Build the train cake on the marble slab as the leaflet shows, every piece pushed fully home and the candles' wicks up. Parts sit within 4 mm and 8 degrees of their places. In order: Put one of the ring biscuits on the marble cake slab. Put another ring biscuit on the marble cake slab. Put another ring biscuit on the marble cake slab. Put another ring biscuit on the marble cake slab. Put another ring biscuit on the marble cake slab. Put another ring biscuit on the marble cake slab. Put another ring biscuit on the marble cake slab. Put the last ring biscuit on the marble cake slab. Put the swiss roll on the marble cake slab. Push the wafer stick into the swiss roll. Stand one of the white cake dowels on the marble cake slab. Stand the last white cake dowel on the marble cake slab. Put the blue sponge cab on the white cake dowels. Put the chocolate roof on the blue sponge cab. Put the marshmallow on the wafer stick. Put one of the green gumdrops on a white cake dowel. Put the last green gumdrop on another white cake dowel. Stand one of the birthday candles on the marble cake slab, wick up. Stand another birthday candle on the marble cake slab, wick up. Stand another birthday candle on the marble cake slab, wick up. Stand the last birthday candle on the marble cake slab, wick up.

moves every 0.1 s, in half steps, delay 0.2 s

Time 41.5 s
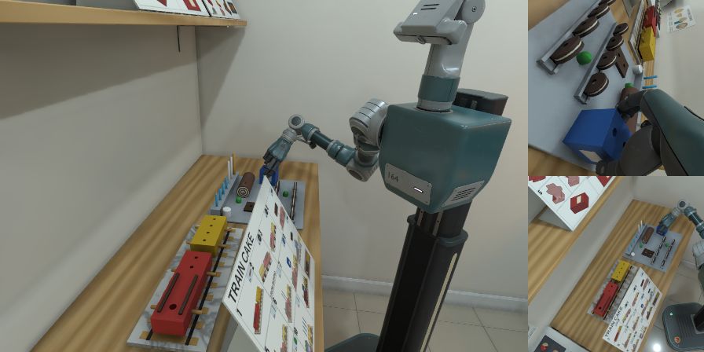C525 R513634553452587515471500404056t515511624i524582625m506583625r490540567l478539560e599613521

R501500496t500499500i500499500m500495500
Rt500503500i500499500m500499500r500500499l500500499
Rt500508499i499498500m500499499r500500497l501500498
Rt501509499i499497500l501500497
Rt501508499i500496499m500497499r500500497
Rt500507500i500495500m500495500r500500497l501500497
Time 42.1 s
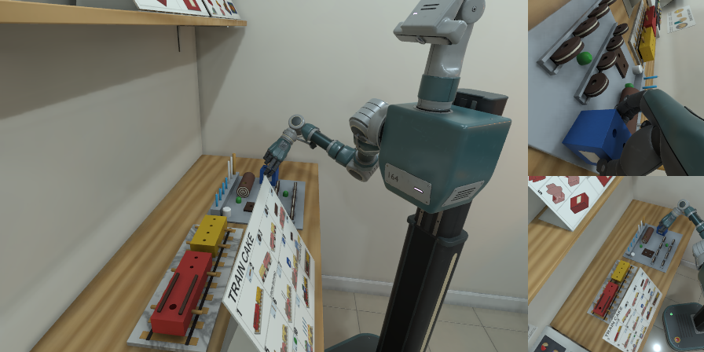C525 R513634553452587515471500404053t515513624i524580625m506581625r490540565l479539558e599613521

Rr500500497
Rr500500497l500500498
Rm500497499r500500497l500501498
R500496498
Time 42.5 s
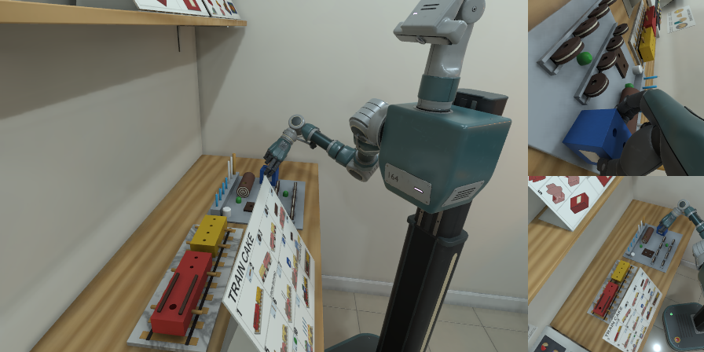C525 R513634553452587514471500404053t515512624i524580626m506580626r490540560l479539555e599613521

R500478498
R500460498r500501499l500501499
R508462502
R519480506
R534506512r500501499
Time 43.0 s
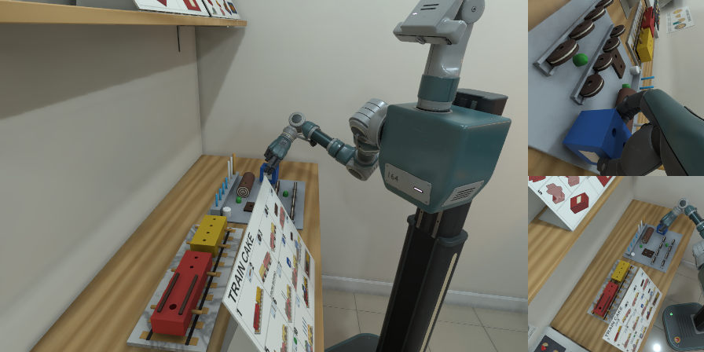C525 R513629553452587515471500404053t515512625i524580626m506580625r490541559l479541553e599612522

R542524515
R532530511
R516526503
R504516499
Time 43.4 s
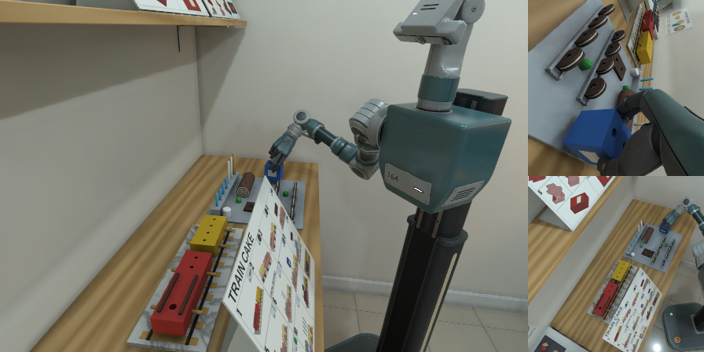C525 R520631556452587514471500404053t515512625i524580626m506580625r490542558l479541553e603612521

hold
hold
Rt501506500i500497500
Rt500502500i500499500m500499500
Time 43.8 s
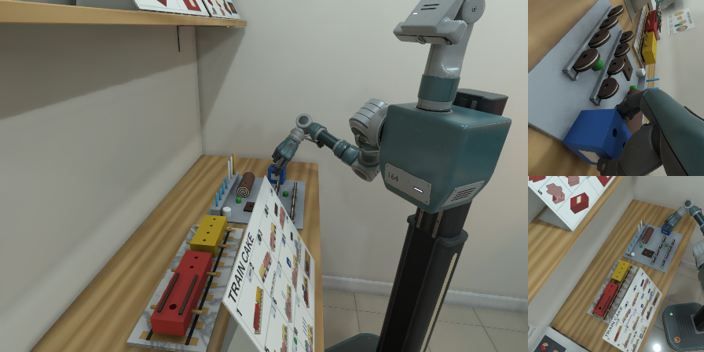C525 R521634556452587515471500404055t515511625i524581626m506581625r490542558l479541553e603612520

Rt500499500i500501500m500501500
Rt500499500i500501500m500502500
Rt500498500i500502500m500502500
Rt500498500i500503500m500503500
Rt500496500i500505500m500504500r500500501l500500501
Rt500497500r500498503l500499504
Rm500502500r500497504
Rr500499505l500500503
Rl500500502
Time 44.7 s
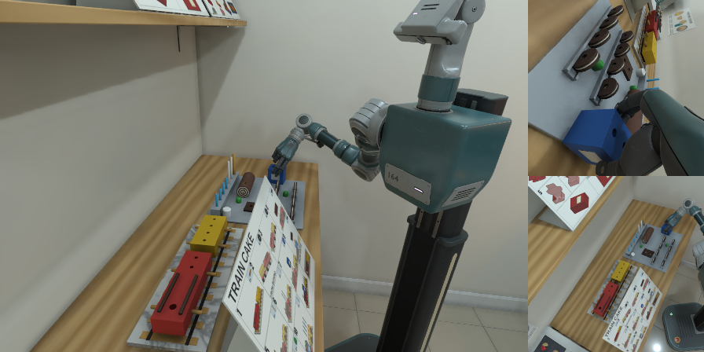C525 R521634556452587515471500404063t515507625i524586626m506585625r490540560l478540555e603612520

Rr500501503
Rl500500501
Rr500500502l500500501
Rl501499502
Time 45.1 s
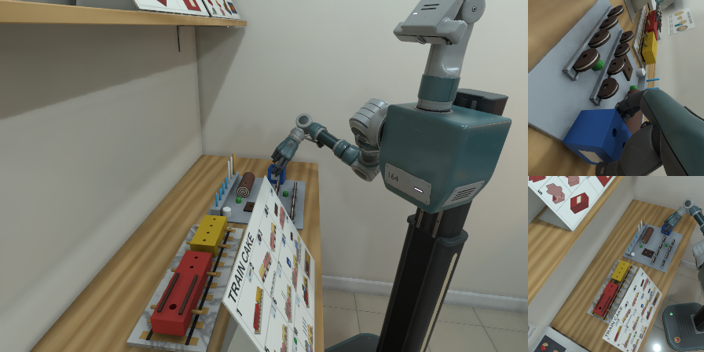C525 R521634556452587514471500404064t515507625i524586626m506586625r491540566l478540558e603612520

hold
R498490498
R498474498
R498458498
R501450496
R501450496
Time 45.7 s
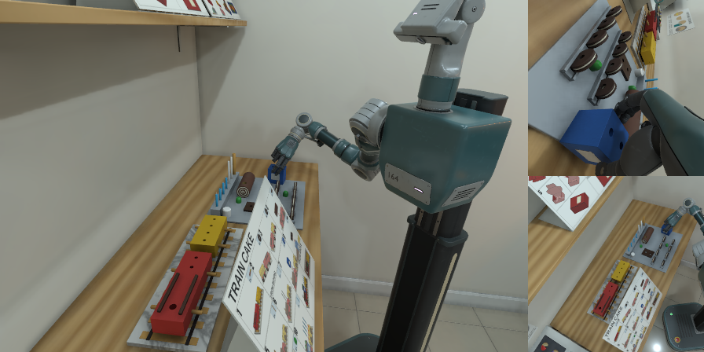C525 R521631556452587515471500404064t515507625i524586626m506586625r491540566l479539560e603611521

R498456498
R498470498
R498484498
hold
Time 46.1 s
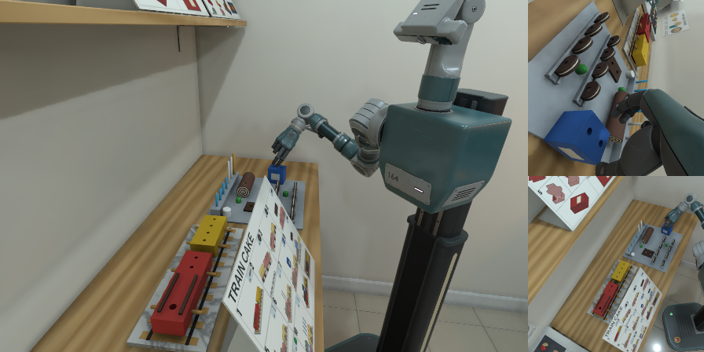C525 R521622556452587515471500404064t515507625i524586626m506586625r491540566l479539560e603608524

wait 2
Ri499501500
Rt500496500i498506500m499490498
Rt500489500i495513500m499467479
Rt500484499i494513499m500461461
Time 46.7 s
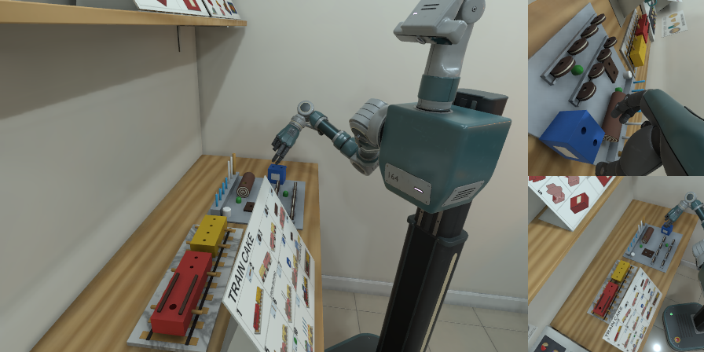C525 R521621556452587515471500404064t515507625i523587626m506586625r491540566l479539560e602608524

Rt500485498i493512497m501473459
Ri496507498
hold
Rm500499494
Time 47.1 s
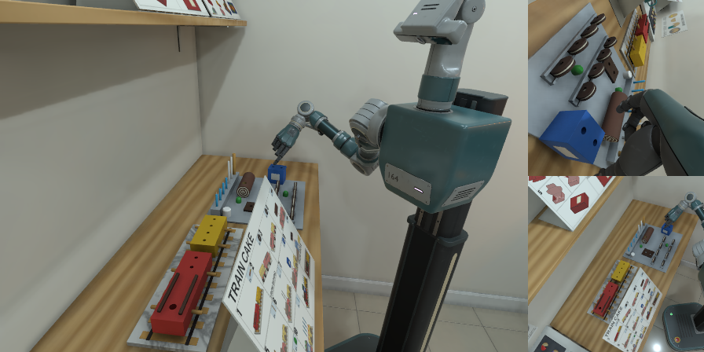C525 R521621556452587514471500404069t515490623i516603624m506544583r491540566l479539560e602608524

Rm500500495
R507500487499498494500t500510502i500495502e511488507
R520502467496496483500t500516502i500489502e528470514
R533508446492492470500t500515501i500489501e529464517
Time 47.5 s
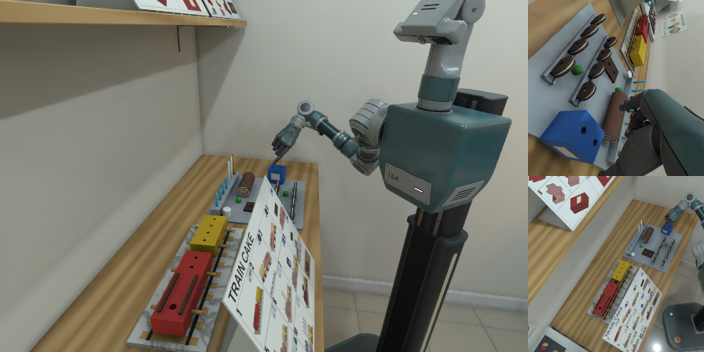C525 R521621556453587514471500404072t515488623i515605624m506543575r491540566l479539560e603608524

R540518429489488457500t500510500i500488500
R544530424489488450500t500509500i500490500
R544538424489488448500t500510500i500488500
R540540431490488455500t500504500i500491500
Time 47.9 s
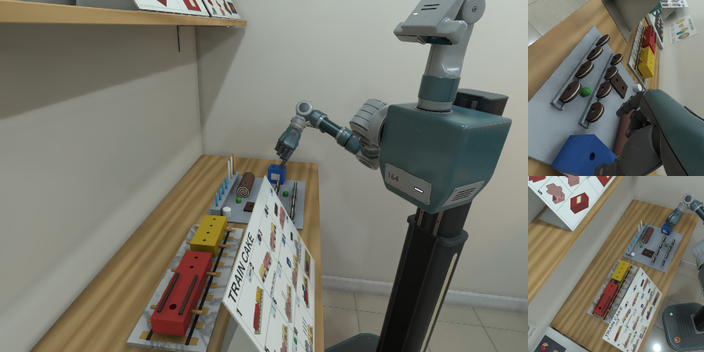C525 R529624545473596507477501403046t515506625i515590625m506543574r491540566l479539560e608602527

R531536445492490463500t500503500i500496500
R518526465495494474500t500502500i500498500
R508512483
Ri500496500
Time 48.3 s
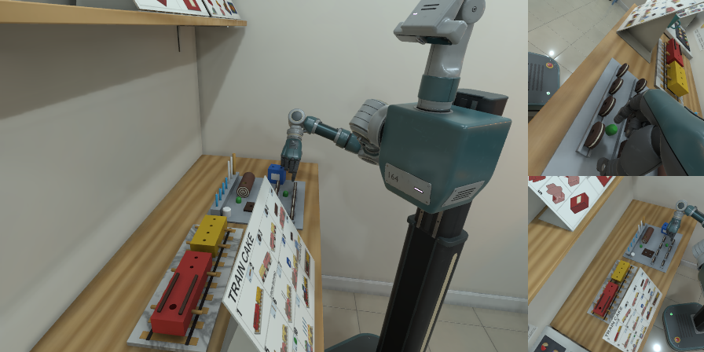C525 R537632532502600500485501401035t515513625i515580626m506543574r491540566l479539560e609600528

R500500498t501509499i501488499m500500498r500501498l500500498
Rt500502500i500498500m500501500r499500500l500500499
R498502498t500499500i499504500m500500501l500500501
R498518498i499507500r500500501l500500501
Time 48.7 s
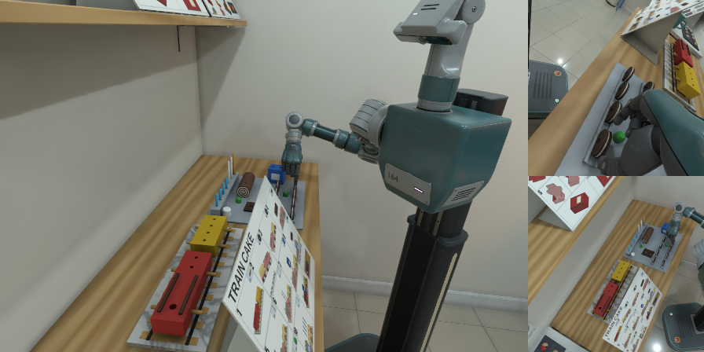C525 R538633531505600500485501401025t515518624i516572625m506543573r490540565l479539559e609600528

R498534498
R498542498
R498538498
R498524498500500500500
